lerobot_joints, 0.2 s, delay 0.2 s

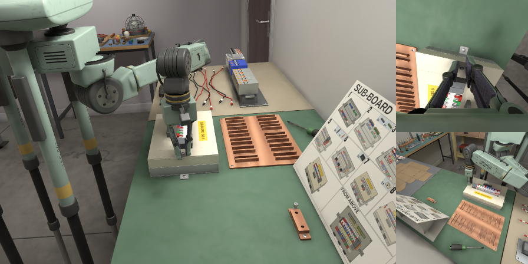R joints -41 94 68 142 -110 -100 153, 467 -142 80, -1 0 -100, -97 -23 1, 16. Torso joints 616. Base. Camera 521 -891 527, -1 88 -47, 100 -2 -6
{"j1.pos": -40.6, "j2.pos": 94.0, "j3.pos": 68.5, "j4.pos": 141.7, "j5.pos": -110.0, "j6.pos": -99.9, "j7.pos": 153.0, "grip.pos": 13, "t1.pos": 616.1, "forward.pos": 0.0, "left.pos": 0.0, "turn_left.pos": 0.0}

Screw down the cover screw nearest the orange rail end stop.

{"j1.pos": -43.9, "j2.pos": 101.5, "j3.pos": 71.2, "j4.pos": 141.4, "j5.pos": -112.2, "j6.pos": -92.7, "j7.pos": 109.0, "grip.pos": 13, "t1.pos": 616.5, "forward.pos": -0.2, "left.pos": 0.0, "turn_left.pos": 0.0}
